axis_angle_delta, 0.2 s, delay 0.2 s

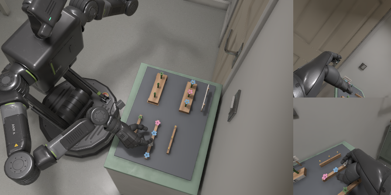R 567 -77 60, 42 60 -68, 84 -55 3, 20, tips 15 22 125, 15 71 125, 6 44 75, -10 40 66, -21 39 59. L 285 396 291, 69 -72 -9, -72 -67 -21, 96, tips 15 12 123, 21 -106 124, 4 -106 125, -13 -107 122, -28 -104 102. Base. Camera 745 -391 1240, -21 35 -92, 85 53 1

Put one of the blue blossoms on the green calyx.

right position: 0.9 1.4 -1.5; gripper: 1.5; thumb: 0.0 0.4 0.0; index: 0.0 -0.3 0.0; middle: 0.0 0.0 -0.1; ring: 0.0 0.0 -0.1; little: 0.0 0.0 -0.1
left position: 0.0 0.0 0.0
base: 0.0 0.0 0.0
